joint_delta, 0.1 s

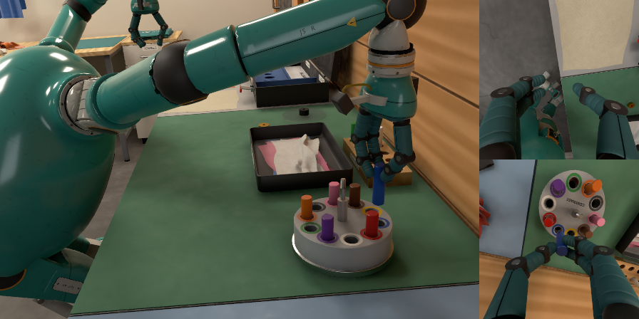R joints 94 117 -61 45 105 -105 -119, 329 -747 145, 2 3 -100, 22 98 4, 7, tips 0 -11 145, 12 12 146, -12 13 146. L joints 145 85 -70 108 -58 113 17, 426 245 233, 1 0 -100, 71 -71 0, 42, tips 0 30 146, 12 -29 147, -12 -29 146. Torso joints 296. Base. Camera -164 -1115 433, 51 76 -40, 81 -58 -7

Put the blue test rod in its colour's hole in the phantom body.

R491515457530541535508493t500511495i500491496m500489496 L500500500500500500500501t500500500i500500500 B500500500
